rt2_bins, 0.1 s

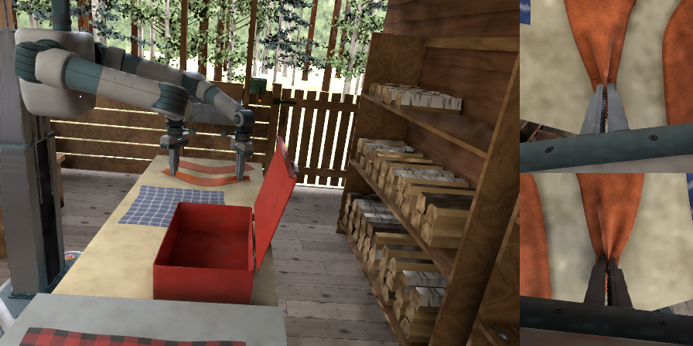R 455 58 814, 0 1 -100, -50 -87 0, 5. L 736 54 814, 0 0 -100, -45 89 -1, 5. Base. Camera 721 -1489 1386, 6 94 -33, 100 -3 9

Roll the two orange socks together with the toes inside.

0 129 130 134 128 128 128 255 128 129 133 128 128 128 242 128 128 128
